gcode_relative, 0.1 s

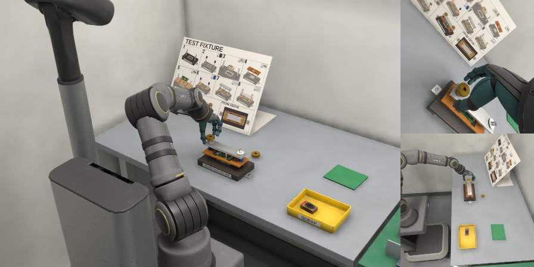R 516 271 98, 0 0 -100, 100 1 0, 50, tips 13 8 104, 20 71 105, 5 71 105. Base. Camera -611 -636 952, 66 56 -50, 62 -78 -5

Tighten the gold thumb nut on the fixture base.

G91 G1 X6.4 Y2.6 Z-0.1 A0.0 B0.0 C0.0 S49.8
